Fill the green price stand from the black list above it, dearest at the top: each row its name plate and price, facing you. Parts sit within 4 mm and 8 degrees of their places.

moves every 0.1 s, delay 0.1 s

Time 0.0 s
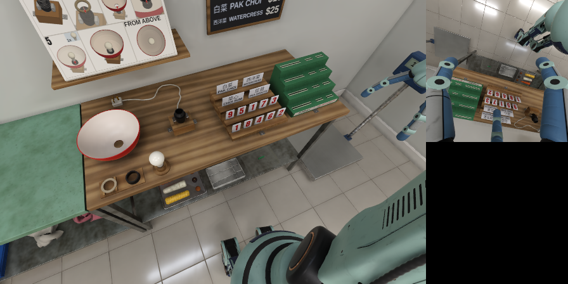C558 R618591330500600501402500482142t500418647i571541647m429541647e562508267 E490558

hold
B501499500
B503496500
B507491500
B511486500
B514482500
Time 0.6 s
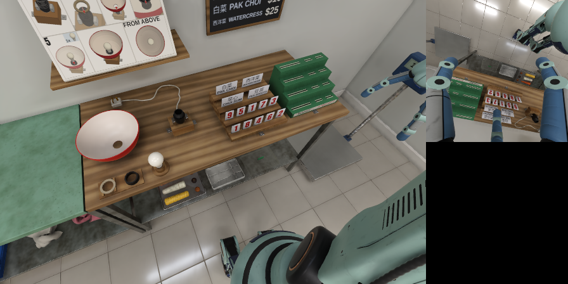C558 R618591330501600501402501482142t500418647i571541647m429541647e562507268 E490558

B517478501
B520474501
B522471500
B524469500
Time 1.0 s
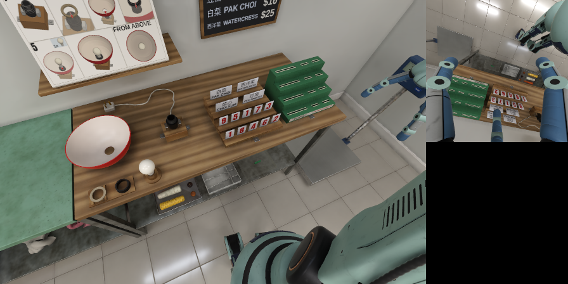C558 R618591330500600501402501482142t500418647i571541647m429541647e562508268 E490558

B526467501
B527465501
B528464500
B529463500
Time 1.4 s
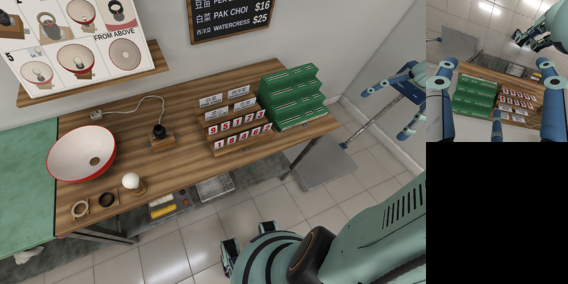C558 R618591330500600501402501482142t500418647i571541647m429541647e562508267 E490558

B529463501
B529463501
B528464500
B527465500
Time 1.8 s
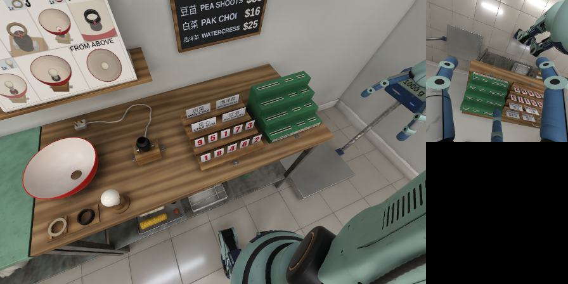C558 R618591330500600501402501482142t500418647i571541647m429541647e563508269 E490558

B525467501
B524470501
B522473500
B519476500
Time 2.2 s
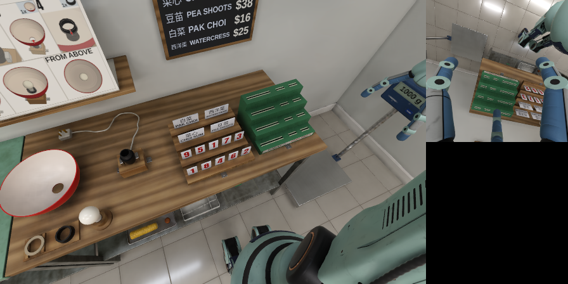C558 R618591330500600501402500482142t500418647i571541647m429541647e561508267 E490558

B515480500
B512484500
B509488500
B506492500
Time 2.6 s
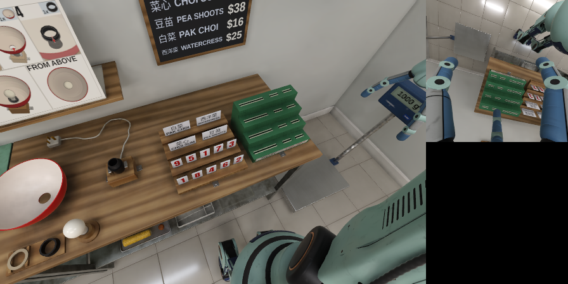C558 R618591330500600501402500482142t500418647i571541647m429541647e561508267 E490558

hold
hold
hold
E500494
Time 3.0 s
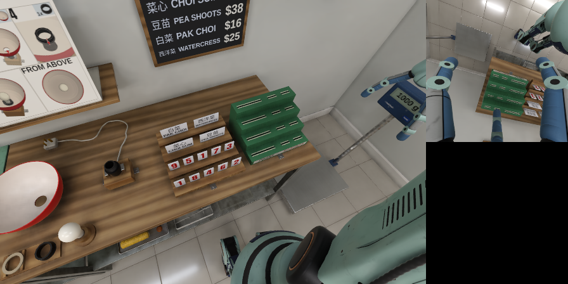C558 R618591330500600501402500482142t500418647i571541647m429541647e561508267 E490558

E500479
E500462
E500458
hold
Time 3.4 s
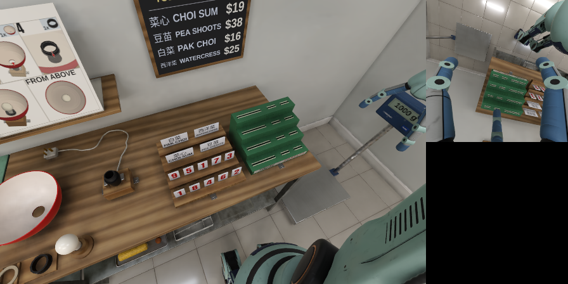C554 R618592329500600501402500482142t500418647i571541647m429541647e561509266 E490554

hold
hold
hold
hold
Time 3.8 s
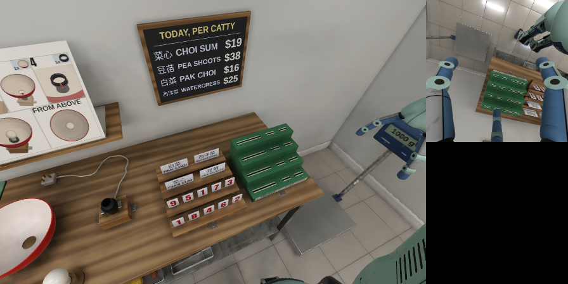C548 R618594328500600501402500482142t500418647i571541647m429541647e562511265 E490548

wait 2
R493501500500504500500t500508500i493496500m507496500
R483503500500509500500t500512500i490494500m510494500
R468505500500512500500t500511500i490494500m510494500
R456507500500515500500t500509499i491495499m509495499
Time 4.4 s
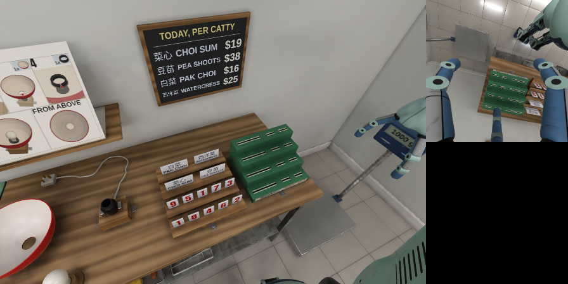C548 R615595328500600501401500488134t500425647i565537647m435537647e560510264 E490548

R450509500500516500500t500506500i491495500m509495500
R447510500500516500500t500505500i490495500m510495500
R447510500500516501500t500505500i490494500m510494500
R447512499500516501500t500507500i490494500m510494500
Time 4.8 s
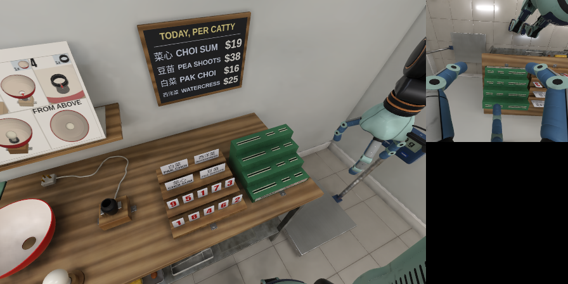C548 R594599328501600501401501512110t500435647i554531647m446531647e552508256 E490548

R446513499500516501500t500508500i490494500m510494500
R447514500500516501500t500508500i490494500m510494500
R447516501500516501500t500508500i490494500m510494500
R448517500500516501500t500508500i490494500m510494500
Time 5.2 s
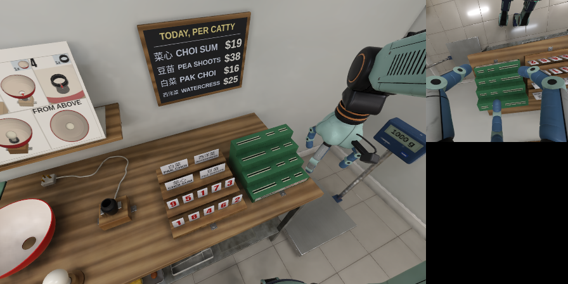C548 R571604327501600500406501535087t500443647i542524647m458524647e550508250 E490548

R449518500500516501500t500509500i489494500m511494500
R450520500500516501500t500510500i489494500m511494500
R451523501500516501500t500512500i489494500m511494500
R452525501500516501500t500512500i489494500m511494500
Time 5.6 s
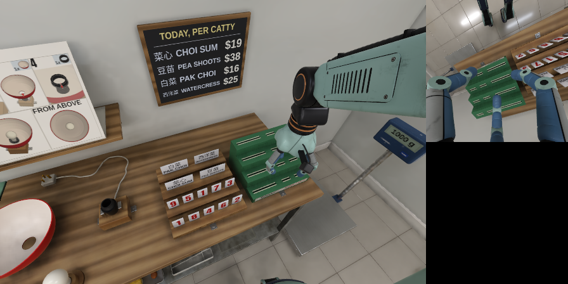C548 R548612327501600500418501557061t500454647i530517647m470517647e550508251 E490548

R452528500500516501500t500512500i490494500m510494500
R455531500500516501500t500513500i495497500m505497500
R459535501500516501500t500513500i496498500m504498500
R462539501501516501500t500507500i498499499m502499499
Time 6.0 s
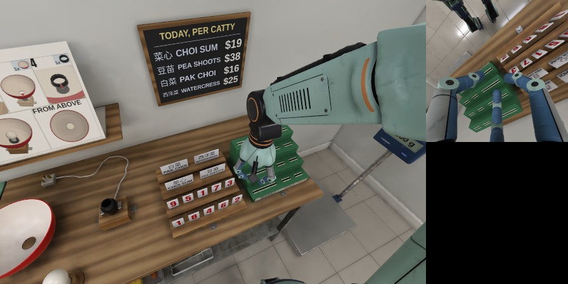C548 R528624327501600500434501575034t500469647i519511647m481511647e547510261 E490548

R467544500501516501500t500508497i487492494m513492494
R473547500500515501500t500504500i499499500m501499500
R482546501500513501500t500508497i491495496m509495496
R490543501500510501500t500514494i486492492m514492492
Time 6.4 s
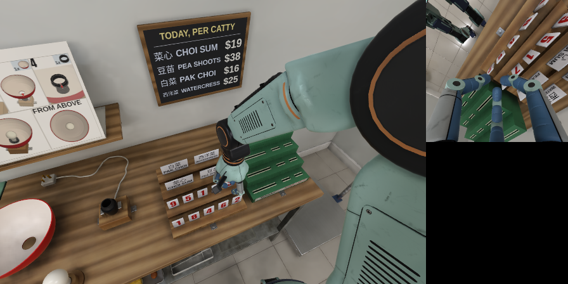C548 R513643327501600500454501589016t500479645i512507644m488507644e539515276 E490548

R496531500500506501500t500500501i504503502m496503502
R499520500i509505504
R501511500
R501506500
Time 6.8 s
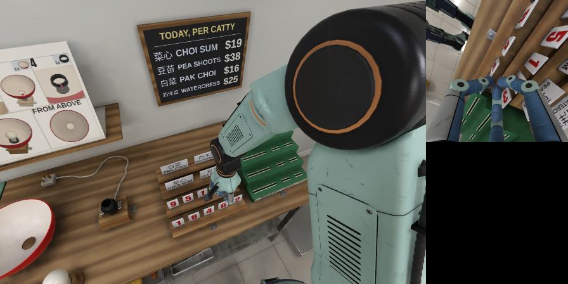C548 R510657327500600499463501593013t500484645i512507645m488507645e533521286 E490548

R500503500
Rm499500500
hold
hold
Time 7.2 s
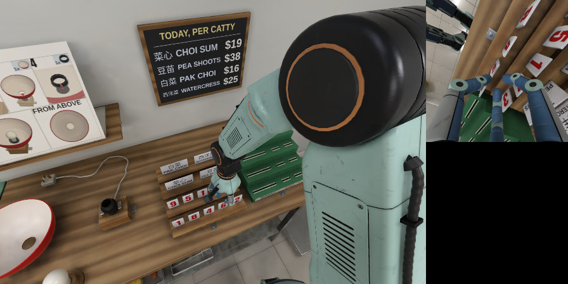C548 R510659327500600500463500593023t500481647i517510647m483510647e532522287 E490548

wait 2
R497504496
R495509493
R496513495
R498515498
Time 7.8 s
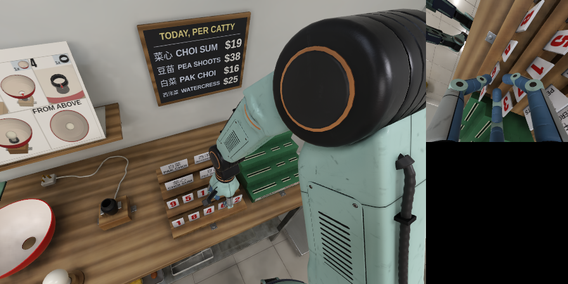C548 R509661325500600500463500593023t500481647i517510647m483510647e531523288 E490548

R500514500
R500510500
R500505500
hold
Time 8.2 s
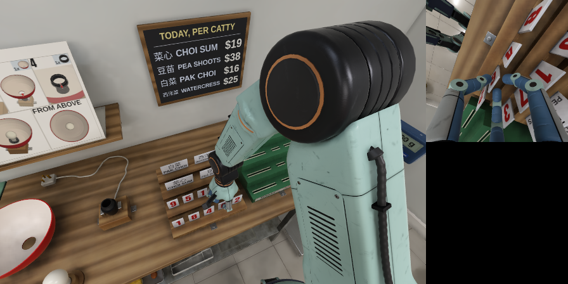C548 R509666325500600499463500593023t500481647i517510647m483510647e529526292 E490548

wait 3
Rt500505500i496498500m505497500
R500501500
R501501499t500505500i496497500
R501501499t500505500i495497500m505497500
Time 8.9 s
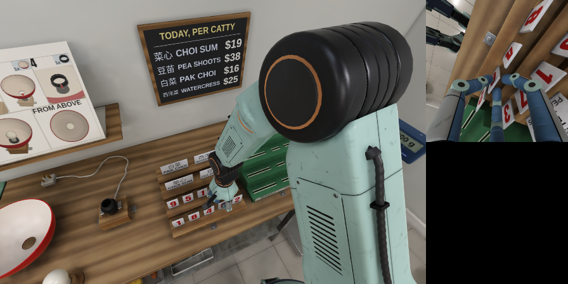C548 R509667325500600500463500593017t500484647i515509647m486508647e529526292 E490548

R500501499t500505500i495497500m505497500
R500501499t500505500i495497500m505497500
Rt500501500i495497500
R500499500i495497499m500499499
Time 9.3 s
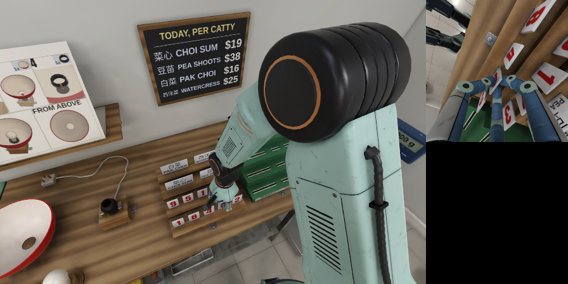C548 R509667325500600500463500593007t500488647i510506647m491506647e529526292 E490548

R500493500i494496499
R500484500t500507497i495497497m506496497
R500473500t500513493i489493492m514491492
R500465500t500519490i484489487m521488487
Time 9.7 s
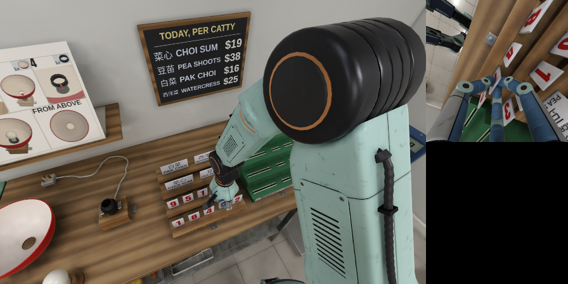C548 R509664324500600500463500593004t500488648i506505647m491505647e530524290 E490548

R502459501t500518490i481488485m520488485
R506458502m519488486
R517466507
R530478513
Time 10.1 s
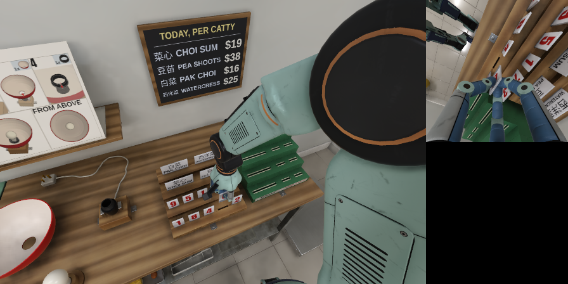C548 R511645325500600500463500593000t500490647i506504646m495505646e539515276 E490548

R541491518
R548500520
R550505521
R551507521
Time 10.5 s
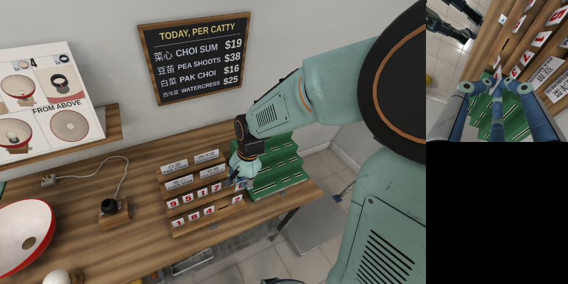C548 R527641332499600499463500593000t500490647i506504646m495505646e543515276 E490548

R551508521
R550508521
R550508521
R551508522
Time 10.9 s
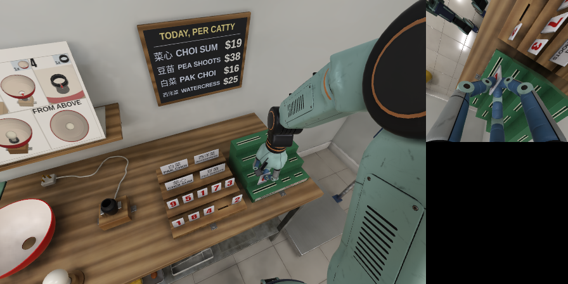C548 R549644341499600499463500593000t500490647i506504646m495505646e550517283 E490548

R551508521
R551508521
R551509522
R551510521
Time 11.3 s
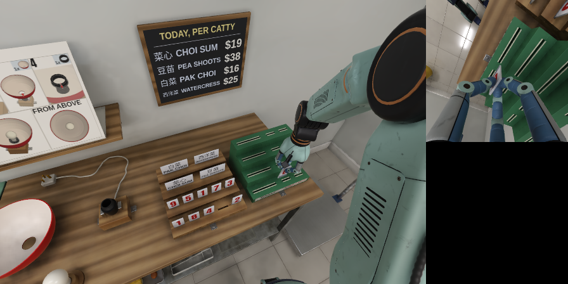C548 R571647350499600499463500593000t500490647i506504646m495505646e558523292 E490548

R544512518
R536515515
R523517510
R509516504
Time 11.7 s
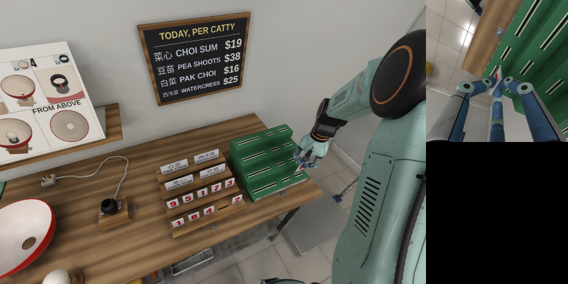C548 R591652359500600499463501593000t500490647i506504646m495505646e568530300 E490548

R502511501
R500506500501500500500
R500503500
hold
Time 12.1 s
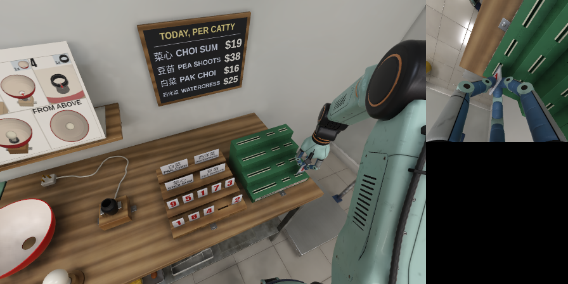C548 R593657360500600500463500593000t500490647i506504646m495505646e570533303 E490548

hold
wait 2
R499505501500501500500
R499509501
R500510501
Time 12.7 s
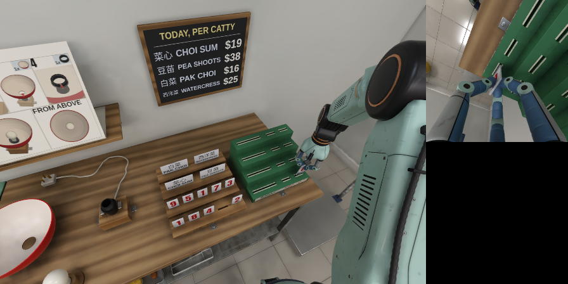C548 R593659360500600500463500593000t500490647i506504646m495505646e570534304 E490548

R500508501
R500508501499500500500
R499509501499500499500
R499509501499500499500
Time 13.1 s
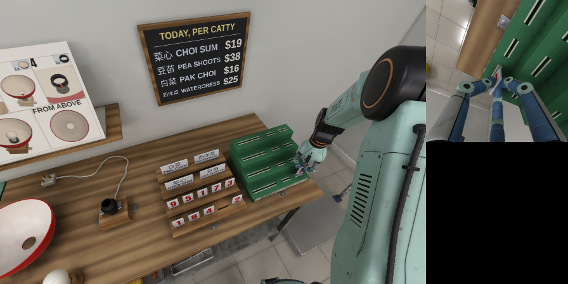C548 R593662360500600499464500593000t500490647i506504646m495505646e570536306 E490548

R500507500
R500504500499500500500
hold
hold
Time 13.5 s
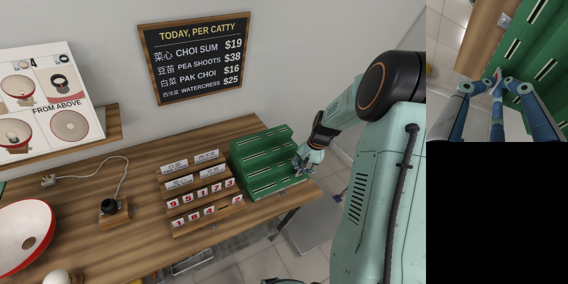C548 R593666361501600498464502593000t500490647i506504646m495505646e571538308 E490548

hold
R500501500t500509496i490494494m510494494
Rt500501500i499500500m501500500
Rt500498500i502501500m498501500
R500500500t500496500i503502500m496502500
R500495500t500490499i509504499m491504499
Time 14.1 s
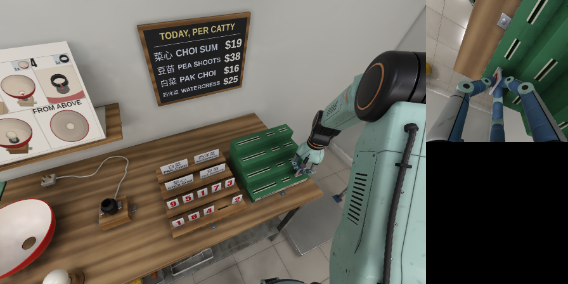C548 R593666361501600498464502593005t500487647i508506646m493506646e571539308 E490548

R500489500t500490499i509504500m491504500
R500482500t500494499
R499477500t500499500m495502501
R491473498
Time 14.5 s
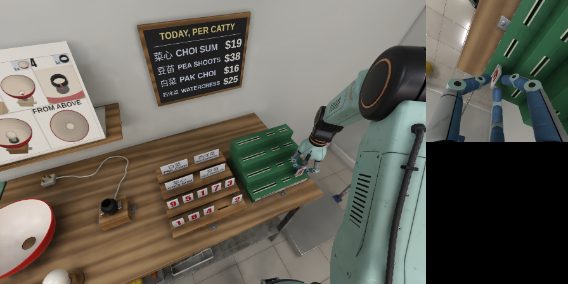C548 R593660361501600498464502593022t500479646i516510646m485510646e570536306 E490548

R481473495i501500500
R467479492
R456485490
R450493488
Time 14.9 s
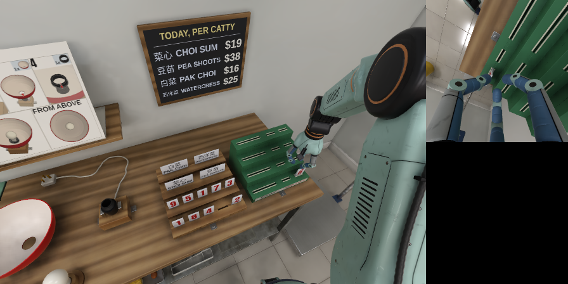C548 R582649358501600498464502593024t500480646i517510646m483510646e564529299 E490548

R448498488
R448500488
R449500488
R449501487501500501500
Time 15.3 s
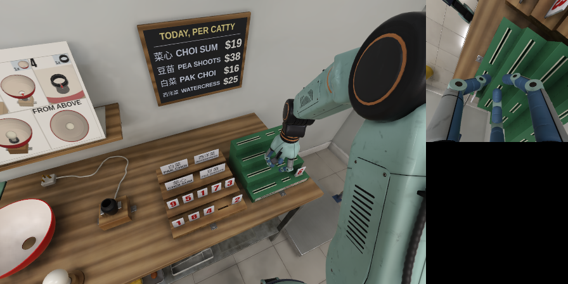C548 R559648353501600498464502593024t500480646i517510646m483510646e554524294 E490548

R449501488
R448501488
R449500488
R449501488500499501500
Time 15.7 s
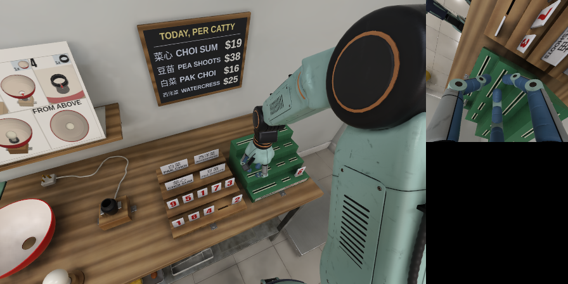C548 R537649347501600499464501593024t500480646i517510646m483510646e546522290 E490548

R448501488
R449501488
R448501488
R449501488
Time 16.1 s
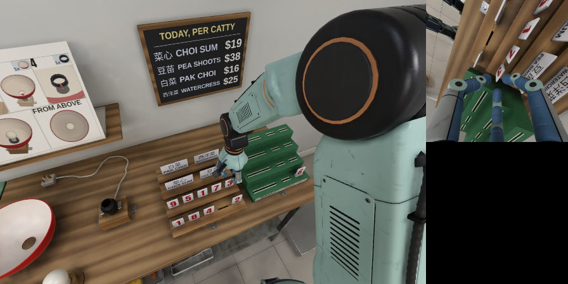C548 R514649341501600499463501593024t500480646i517510646m483510646e537522288 E490548

R450501488501500501500
R455505490
R464510492
R478513495
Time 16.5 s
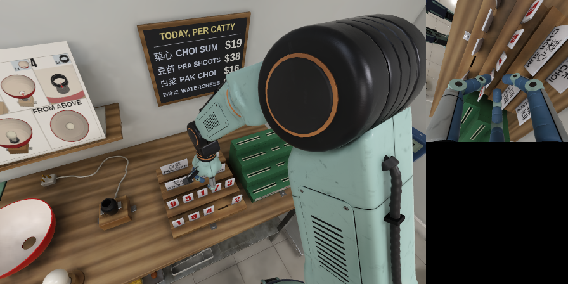C548 R493651337501600500463500593024t500480646i517510646m483510646e528524288 E490548

R490513498
R498509499
R500506499
hold
